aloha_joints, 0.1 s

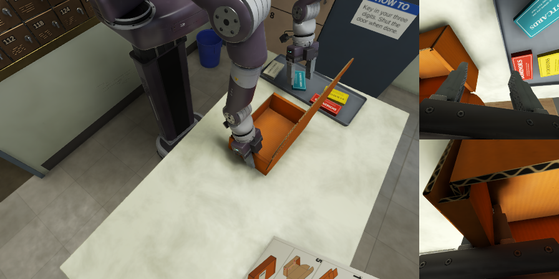R joints -11 70 31 80 9 -27 1, 473 -123 824, 42 1 -91, -3 100 0, 17. L joints 15 44 44 99 -33 -30 -10, 408 220 920, 37 -18 -91, 44 90 1, 68. Torso joints 888. Base. Camera 591 -453 1519, -36 36 -86, 73 69 -1
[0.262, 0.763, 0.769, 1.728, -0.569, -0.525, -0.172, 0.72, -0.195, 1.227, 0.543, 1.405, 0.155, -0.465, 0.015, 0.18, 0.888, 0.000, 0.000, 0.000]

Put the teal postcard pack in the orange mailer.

[0.397, 0.828, 0.723, 1.698, -0.800, -0.481, -0.227, 0.72, -0.198, 1.231, 0.549, 1.403, 0.159, -0.489, 0.016, 0.10, 0.888, 0.000, 0.000, 0.000]
